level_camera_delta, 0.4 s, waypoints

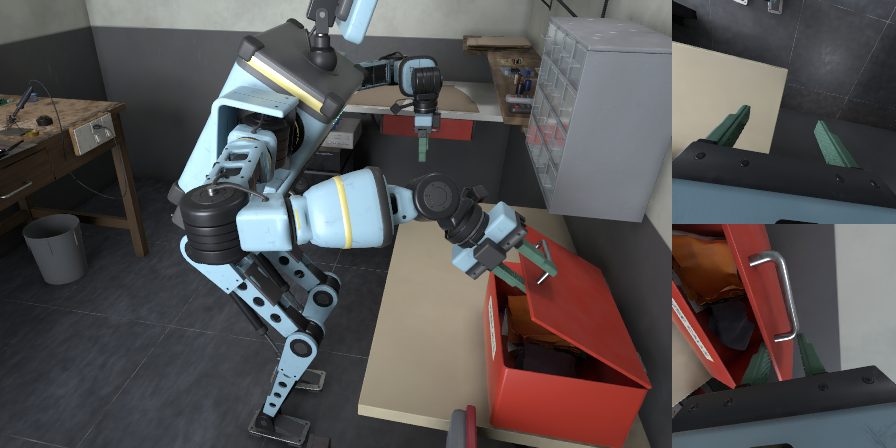R 308 436 618, 81 55 -18, 54 -83 -14, 37. L 261 522 1380, 6 100 -1, 22 0 97, 91. Base. Camera 672, 0 49 87, 100 0 0

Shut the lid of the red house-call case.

R480548505497500486499 L500500500 B500500500
